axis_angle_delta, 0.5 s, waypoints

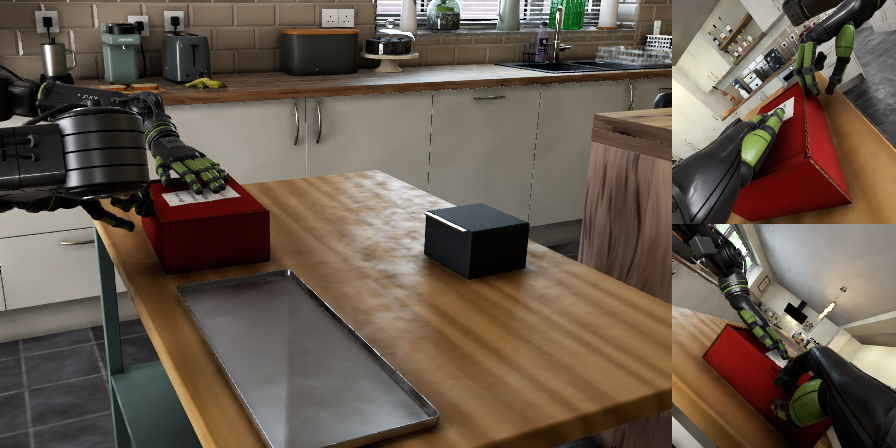R 440 53 67, 60 16 -78, 76 20 62, 14, tips 15 32 125, 24 61 125, 6 62 125, -10 40 66, -21 40 59. L 544 159 36, 7 -35 -93, -16 92 -36, 28, tips 55 -104 74, 22 -141 99, -4 -151 103, -20 -143 99, -40 -123 85. Base. Camera 247 -1030 403, 43 85 -31, 90 -45 1

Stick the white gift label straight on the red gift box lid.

right position: 0.2 -0.1 -0.7; rotation: -0.18 0.88 -0.44 1.1; gripper: 1.4; thumb: 0.0 0.1 0.0; index: 0.1 0.0 0.0; middle: 0.0 -0.2 0.0; ring: 0.0 0.1 -0.1; little: 0.0 0.0 0.0
left position: -5.1 0.6 -1.2; rotation: 0.88 0.35 -0.31 3.0; gripper: 1.3; thumb: 0.0 0.0 0.0; index: 0.7 0.3 0.3; middle: 0.8 1.0 1.1; ring: 0.5 0.2 0.3; little: 0.0 0.0 0.0
base: 0.0 0.0 0.0
